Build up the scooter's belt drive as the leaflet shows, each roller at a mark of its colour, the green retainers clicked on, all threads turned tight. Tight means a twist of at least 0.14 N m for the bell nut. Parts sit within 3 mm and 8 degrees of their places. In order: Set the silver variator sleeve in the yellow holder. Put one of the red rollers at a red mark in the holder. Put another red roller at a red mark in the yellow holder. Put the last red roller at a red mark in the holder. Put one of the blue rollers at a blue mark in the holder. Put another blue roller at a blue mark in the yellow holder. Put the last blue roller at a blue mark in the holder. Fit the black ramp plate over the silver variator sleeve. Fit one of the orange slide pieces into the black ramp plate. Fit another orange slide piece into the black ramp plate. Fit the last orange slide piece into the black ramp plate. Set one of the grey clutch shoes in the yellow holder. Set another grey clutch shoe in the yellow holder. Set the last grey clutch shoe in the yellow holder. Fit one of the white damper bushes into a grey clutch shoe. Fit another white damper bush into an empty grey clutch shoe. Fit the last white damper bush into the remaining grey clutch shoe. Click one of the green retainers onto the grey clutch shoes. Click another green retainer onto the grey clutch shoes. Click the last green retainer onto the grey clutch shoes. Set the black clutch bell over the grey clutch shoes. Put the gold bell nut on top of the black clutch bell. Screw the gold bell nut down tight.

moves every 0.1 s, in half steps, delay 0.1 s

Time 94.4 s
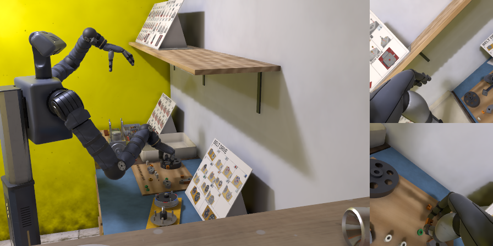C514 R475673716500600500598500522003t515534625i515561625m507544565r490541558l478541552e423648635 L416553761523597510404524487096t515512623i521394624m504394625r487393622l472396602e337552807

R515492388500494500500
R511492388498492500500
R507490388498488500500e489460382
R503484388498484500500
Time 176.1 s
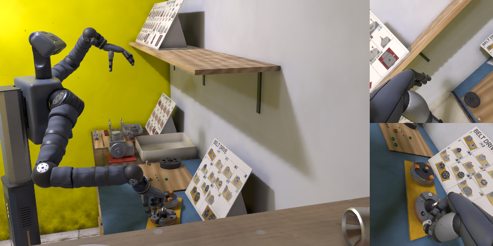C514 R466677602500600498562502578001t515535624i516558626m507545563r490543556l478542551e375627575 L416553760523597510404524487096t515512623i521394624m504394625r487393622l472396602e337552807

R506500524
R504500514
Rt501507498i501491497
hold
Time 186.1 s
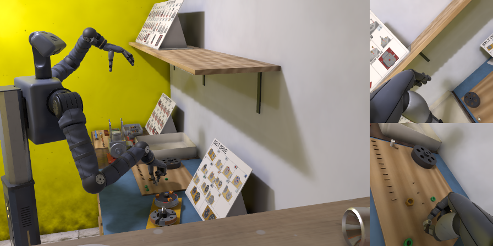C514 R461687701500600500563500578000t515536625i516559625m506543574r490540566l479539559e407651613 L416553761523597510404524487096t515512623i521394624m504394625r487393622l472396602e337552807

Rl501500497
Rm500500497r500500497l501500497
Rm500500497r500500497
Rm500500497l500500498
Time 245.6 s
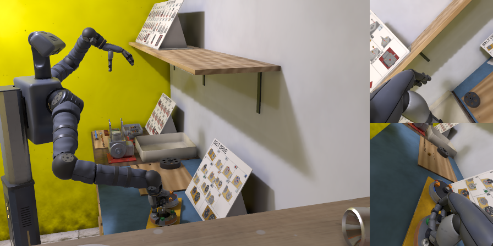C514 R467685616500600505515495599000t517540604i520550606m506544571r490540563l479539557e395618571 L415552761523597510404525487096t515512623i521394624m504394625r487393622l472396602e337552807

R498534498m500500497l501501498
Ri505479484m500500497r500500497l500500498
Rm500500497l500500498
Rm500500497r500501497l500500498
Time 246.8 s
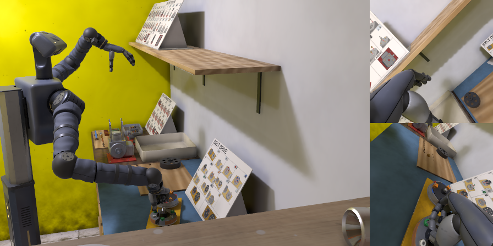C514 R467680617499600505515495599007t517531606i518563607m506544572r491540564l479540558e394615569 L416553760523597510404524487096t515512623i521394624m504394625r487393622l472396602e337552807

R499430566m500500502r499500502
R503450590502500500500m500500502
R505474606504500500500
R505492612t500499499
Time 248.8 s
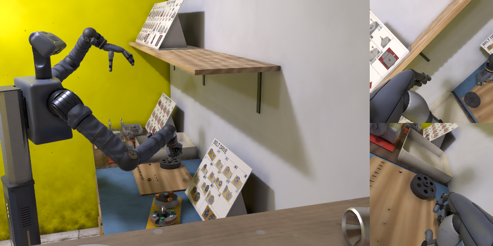C514 R480671733502600502515497599024t516520606i516574607m506544574r490540566l479539559e440634639 L416553761523597510404524487096t515512623i521394624m504394625r487393622l472396602e337552807

R499506614498500500500
R497510610498500502500
R495514602
R495520586500500502500
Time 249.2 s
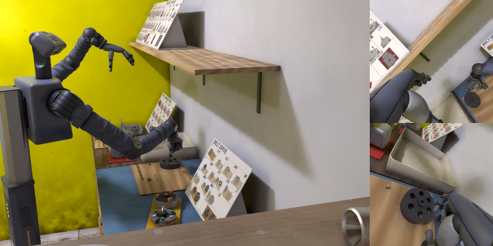C514 R479673757501600500515499599024t516520606i516574607m506544574r490540566l479539559e439630664 L416553761523597510404524487096t515512623i521394624m504394625r487393622l472396602e337552807

R497526566
R496528540500500500500
R498526520
R500518506
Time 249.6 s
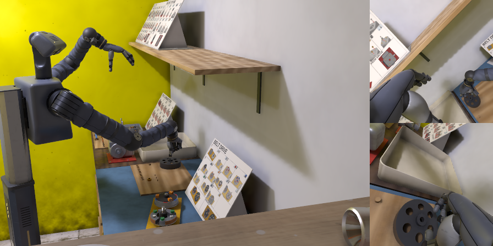C514 R478679768500600500515500599024t516520606i516574607m506544574r490540566l479539559e437627676 L416553761523597510404524487096t515512623i521394624m504394625r487393622l472396602e337552807

hold
hold
R500500500
hold
R496508502500502500500
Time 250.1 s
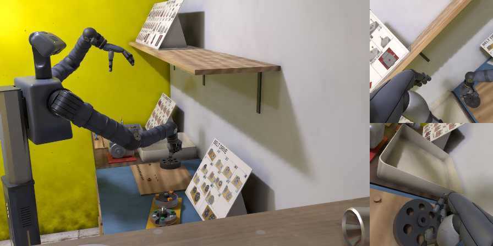C514 R478680768500600500515500599024t516520606i516574607m506544574r490540566l479539559e436627676 L416553761523597510404524487096t515512623i521394624m504394625r487393622l472396602e337552807

R490520504
R488530502500502500500
R492530502500502500500
R496524500
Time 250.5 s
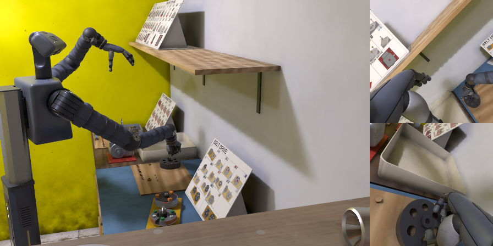C514 R476685768500600500516500599024t516520606i516574607m506544574r490540566l479539559e434629677 L416553761523597510404524487096t515512623i521394624m504394625r487393622l472396602e337552807

R498516500
R500510500
Ri500500501
hold
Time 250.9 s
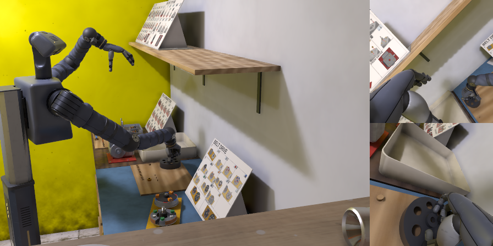C514 R476687769500600500516499599024t516520606i517574607m506544574r490540566l479539559e434629677 L416552760523597510404524487096t515512623i521394624m504394625r487393622l472396602e337552807

Ri500499501
Rt501504501i500496501
Ri500496501
Ri501496501
Rt501503500i501495501
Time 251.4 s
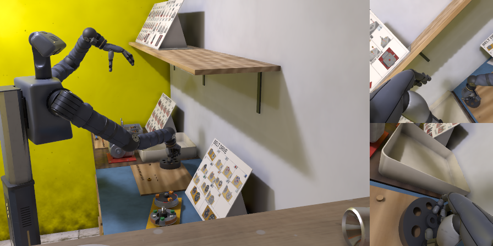C514 R476687769500600501516499599019t517522607i517570607m506544574r490540566l479539559e434629677 L415553761523597510404524487096t515512623i521394624m504394625r487393622l472396602e337552807

Rt500503500
Rt500503500i500495500
Rt500498500i500495500
Rt500500499i500499500
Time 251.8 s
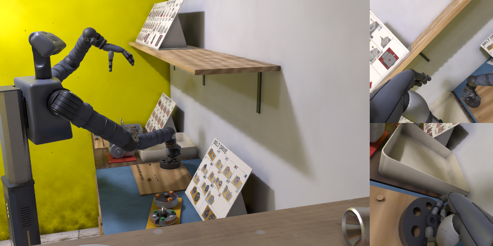C514 R476687769500600501516499599015t517524606i518564608m506544574r490540566l479539559e434629677 L415553761523597510404524487096t515512623i521394624m504394625r487393622l472396602e337552807

Rt501505498i501496498m500500498r500500498l500500499
Rt501511497i501493497m500500497r500500497l500500497
Rt501513496i502490495m500500497l501500497
Rt501511496m500500497r500500497
Rt501512496i502487495m500500497r500500497l501501498
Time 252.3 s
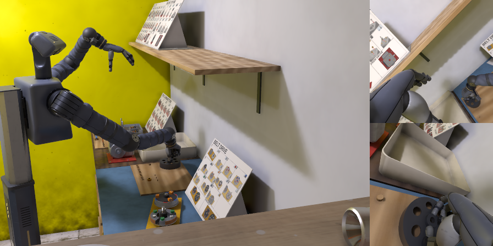C514 R476687769500600501516499599012t517527606i518565607m506544571r490540563l479539557e434629677 L416552760523597510404524487096t515512623i521394624m504394625r487393622l472396602e337552807

Rm500500497l501501498
Rm500500497r500500497l500500498
Rm500500497l500500498
R500504498m500500497r500501497l500500498
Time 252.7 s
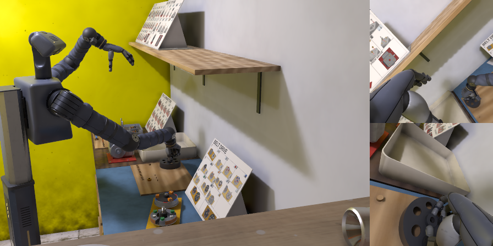C514 R476687769500600501516499599012t517527607i518565608m506544568r490540560l479540554e434629677 L415552761523597510404524487096t515512623i521394624m504394625r487393622l472396602e337552807

R500488498
R500466494m500500497r500501498l500501498
R504436478
R506414450502502500500
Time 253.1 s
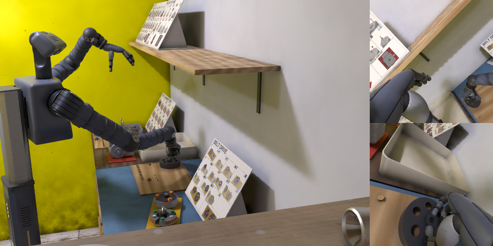C514 R476683768500600500516500599012t517527607i517564609m506544564r490541557l478541552e436629673 L416553761523597510404524487096t515512623i521394624m504394625r487393622l472396602e337552807

R509420420i503487493m500501499r500501499l500501499
R513436400502502502500
R515454390502502502500
R513466386502502502500r500502499
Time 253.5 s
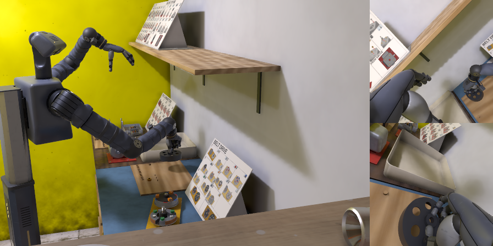C514 R479668750500600502518498598012t517527607i519564609m506545563r490542556l478542551e440632653 L416553761523597510404524487096t515512623i521394624m504394625r487393622l472396602e337552807

R513476384502502502500
R513480382
R511484380
R511486380
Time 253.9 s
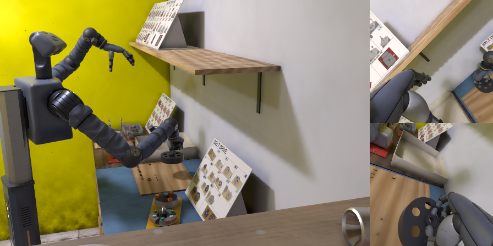C514 R482664725500600503519497598012t517527607i519564609m506545563r490543556l478542551e440633629 L416553761523597510404524487096t515512623i521394624m504394625r487393622l472396602e337552807

R511490380502502500500
R509492382
R505492382
R503492382498498500500
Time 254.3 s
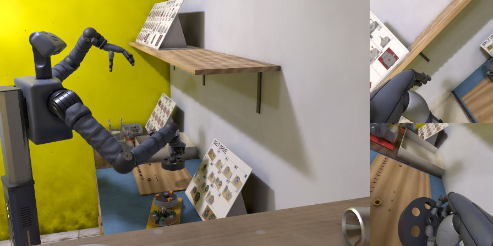C514 R484663699500600504520496598012t517527607i519564609m506545563r490543556l478542551e435628607 L416553761523597510404524487096t515512623i521394624m504394625r487393622l472396602e337552807

R499494382
R497494382498502500500
R495494384498504500500
R491494386498504500500
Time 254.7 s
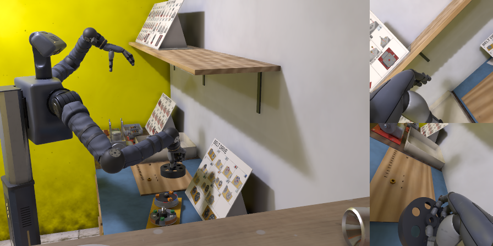C514 R484662672500600503521497598012t517527607i519564609m506545563r490543556l478542551e427616586 L416553761523597510404524487096t515512623i521394624m504394625r487393622l472396602e337552807

R487494392498504500500
R487494398498508500500
R487494396498510500500
R483494390498512500500
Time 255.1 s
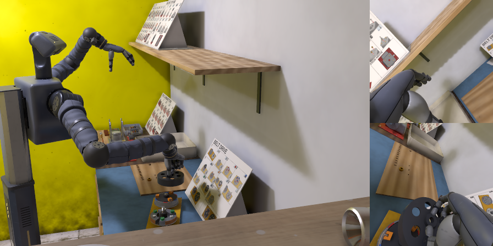C514 R482661649501600503525497597012t517527607i519564609m506545563r490543556l478542551e414609574 L416553761523597510404524487096t515512623i521394624m504394625r487393622l472396602e337552807

R481498384498514500500
R479506382496514502500
R479518388496514502500
R483536404498514502500
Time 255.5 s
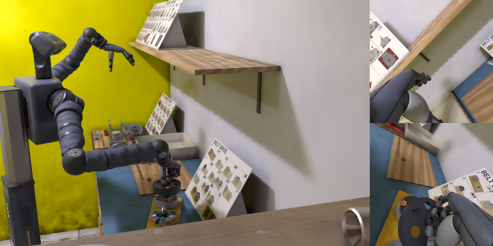C514 R478662624502600501534498594012t517527607i519564609m506545563r490543556l478542551e398615570 L416553760523597510404524487096t515512623i521394624m504394625r487393622l472396602e337552807

R485548426498512502500
R490550456
R496542482
R498526496500502500500
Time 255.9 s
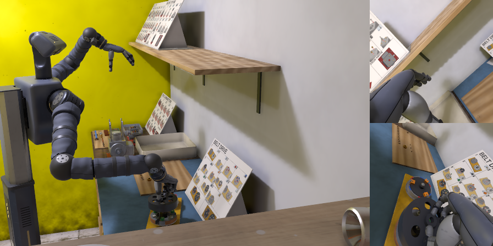C514 R476672610501600501540499591012t517527607i519564609m506545563r490543556l478542551e392619571 L416553760523597510404524487096t515512623i521394624m504394625r487393622l472396602e337552807

R498512500
R498506500
R498504500
hold
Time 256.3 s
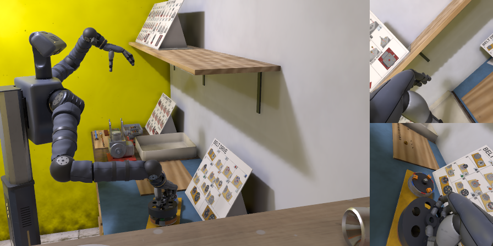C514 R476676610501600501541499591012t517527607i519564609m506545563r490543556l478542551e392620572 L416553761523597510404524487096t515512623i521394624m504394625r487393622l472396602e337552807

hold
hold
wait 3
R498494502
hold
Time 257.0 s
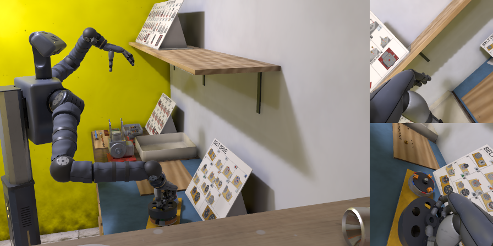C514 R476676610501600501541499591012t517527607i519564609m506545563r490543556l478542551e392620572 L416553760523597510404524487096t515512623i521394624m504394625r487393622l472396602e337552807

hold
hold
R500498500500502500500
R502498500500504498500
R502498500500504498500
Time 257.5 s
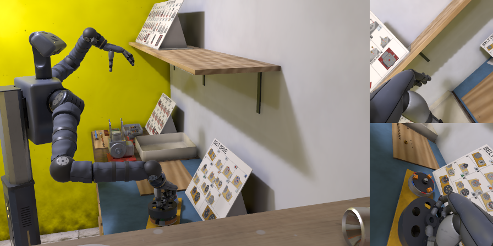C514 R476676610501600501542499591012t517527607i519564609m506545563r490543556l478542551e391620572 L416553760523597510404524487096t515512623i521394624m504394625r487393622l472396602e337552807

R500498502502504498500
R500502502
R500504500500502500500
R500506500
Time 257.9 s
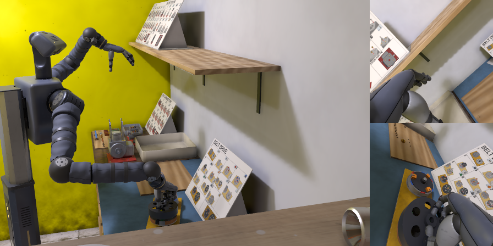C514 R476677610502600501544498590012t517527607i519564609m506545563r490543556l478542551e391621572 L416553760523597510404524487096t515512623i521394624m504394625r487393622l472396602e337552807

R500508500
R500514500
R498518500
R498518500
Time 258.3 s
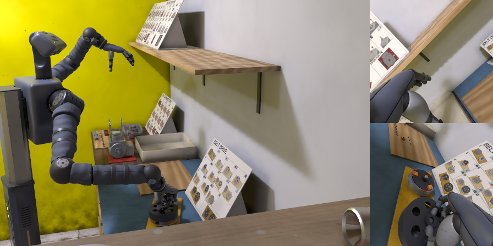C514 R477681610502600501545498589012t517527607i519564609m506545563r490543556l478542551e391623573 L416553760523597510404524487096t515512623i521394624m504394625r487393622l472396602e337552807

R500514500
R500508502
R498500502
hold
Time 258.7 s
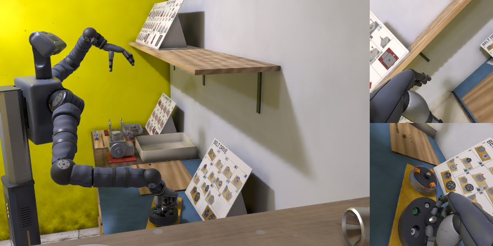C514 R477683610502600501545498590012t517527607i519564609m506545563r490543556l478542551e391623574 L416553760523597510404524487096t515512623i521394624m504394625r487393622l472396602e337552807

hold
R500500500t502509496i501490494
Rt500503499i500496498
Rt500499500i500501500
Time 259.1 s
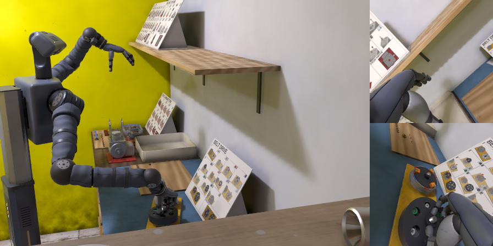C514 R477683610502600501545498589013t517527607i518565608m506545563r490543556l478542551e391624574 L416553761523597510404524487096t515512623i521394624m504394625r487393622l472396602e337552807

Rt499498500i500502500
Rt499496500i500503500
Rt499495501i500504500
Rt499494499i499507499m500499505r500498504l501498504
Rt500498499i499505499m500499506l500499503
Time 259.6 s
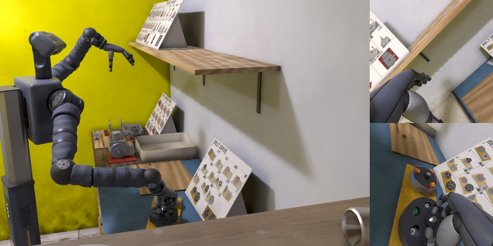C514 R477683610502600501545498589020t516522608i518569609m506545563r490543556l478542551e391624574 L416553761523597510404524487096t515512623i521394624m504394625r487393622l472396602e337552807

R498500500m500500506r500498507l501498506
Ri499500500m500500506r500500504
R500496500m500500505r500500502l500500502
R500480500m500500504r500500502l500500502e500488492
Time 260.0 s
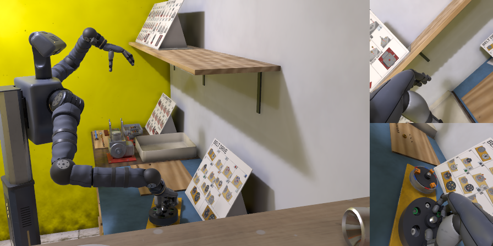C514 R476683610502600501545498589023t516521607i517573608m506544571r490541563l479539557e391623574 L416553761523597510404524487096t515512623i521394624m504394625r487393622l472396602e337552807

R500464500m500500502e498480488
R500454500
R500450500r500500502l500500502
R500460500498500502500
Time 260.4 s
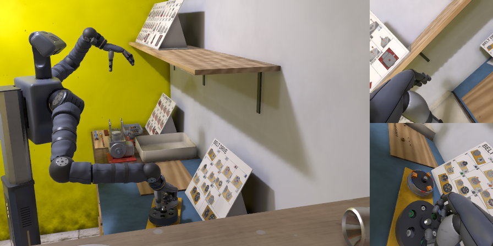C514 R477675610502600501545498589022t516521607i517573608m506544574r490541564l478539558e391619571 L416553761523597510404524487096t515512623i521394624m504394625r487393622l472396602e337552807

R500474500498500504500r500499501
R500486502498500504500r500499501
hold
hold
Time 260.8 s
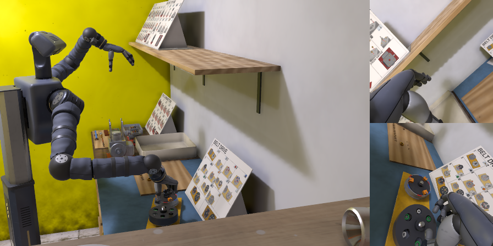C514 R476670611500600500545500589022t516521607i517573608m506544574r490540566l478539560e392617570 L416553761523597510404524487096t515512623i521394624m504394625r487393622l472396602e337552807

hold
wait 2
R502502498
hold
hold
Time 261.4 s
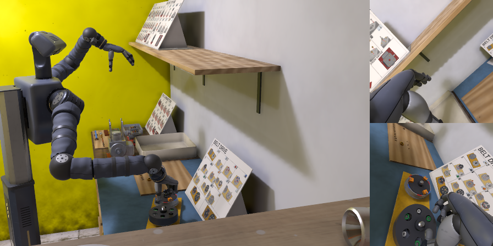C514 R477670610500600500545500589022t516521607i517573608m506544574r490540566l478539560e392618570 L416553761523597510404524487096t515512623i521394624m504394625r487393622l472396602e337552807

hold
Rt500500501i500501502m500500501
Rt501495508i500508510m499501512
Rt501484516i501520517m498512533
Rt502474515i504528513m499541547
Rt499473508i506522505m501555537
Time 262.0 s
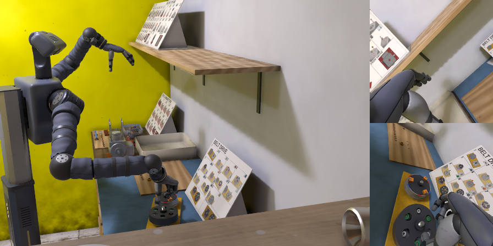C514 R477670610500600500545500589055t518505622i518594625m505556609r490540566l478539560e392618570 L416553761523597510404524487096t515512623i521394624m504394625r487393622l472396602e337552807

Rt499484502i506511500m502543518
Rt497492499i504503499m502527502
hold
Rm500507499
